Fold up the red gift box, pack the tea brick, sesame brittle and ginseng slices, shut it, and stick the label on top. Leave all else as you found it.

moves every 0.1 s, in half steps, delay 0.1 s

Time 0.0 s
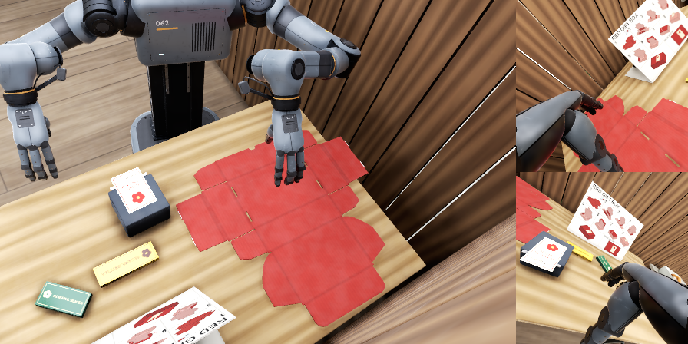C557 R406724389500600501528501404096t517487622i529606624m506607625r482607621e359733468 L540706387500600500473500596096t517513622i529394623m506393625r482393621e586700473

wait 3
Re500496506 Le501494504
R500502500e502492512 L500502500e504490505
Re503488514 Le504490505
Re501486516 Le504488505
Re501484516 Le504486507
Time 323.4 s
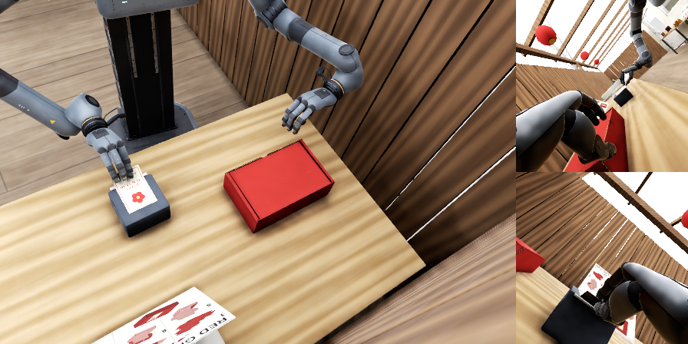C557 R450742390545558433533419452000t517539623i524551625m506552623r487551621e348681436 L559737439460579453564560548043t517483624i526424624m506423624r485424621e542719538

Rt502517493i499487494m500496498
Rt502518493i499486494
R501492497t502520492i499485493m500496498
R502484495
R502476495503500501500t503521491i499484493m500495498
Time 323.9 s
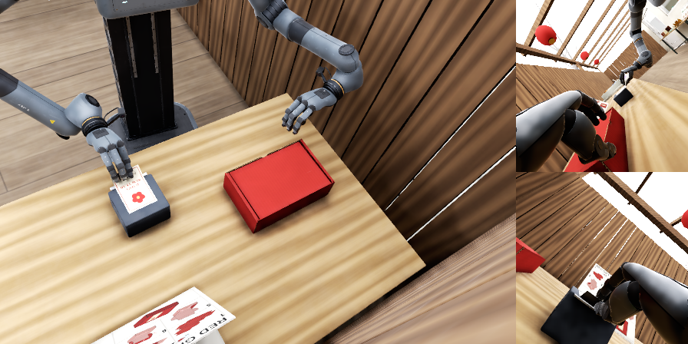C557 R450741390545559433533419452000t516539623i524551625m506552623r487550621e348681436 L559737439460579453564560548043t517483624i526424624m506423624r485424621e542719538

R504470494e494476496
R504464492503500503500t503522491i499483492m500494497e496472495
R504462492503500503500t504523490i498482491m500493496e494470496
R506458494505500502500
R508454493508500504500
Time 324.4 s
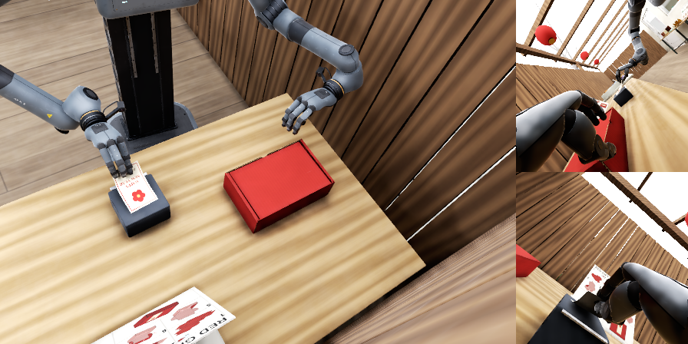C557 R451733388544561434534421449000t516540622i524550625m506553624r487547619e347675435 L559737439460579453564560548043t517483624i526424624m506423624r485424621e542719538

R506448494508500506500
R503444497508500506500
R499442503506500504500
R498444505503500503500
R499464504i499483492m500491495
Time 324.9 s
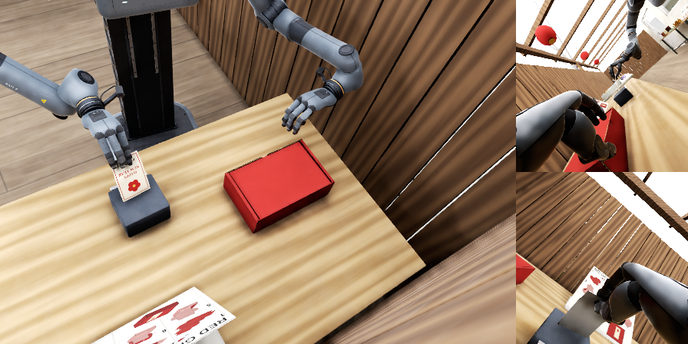C557 R452719387541568439538426444000t516540622i524550624m506553624r487547619e344664436 L559737439460579453564560548043t517483624i526424624m506423624r485424621e542719538

hold
hold
hold
hold
hold
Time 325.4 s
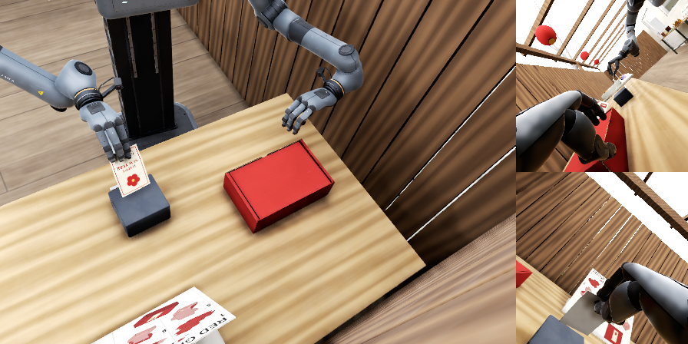C557 R451715388541568439538427444000t516540622i524550625m506552624r487547619e343660437 L559737439460579453564560548043t517483624i526424624m506423624r485424621e542719538

R543500502499502498500 Lt500496499i500504500m500504500r500504500
R587500506e553576450 Lt500493499i500502500m500502500
R609500509500502500500 Lt500497500r500502500
R609500509500502500500 Lt500497500i500501500m500501500r500501500
R605500511499502498500t504522491m500490495 Lt500491498i500506499m500503499
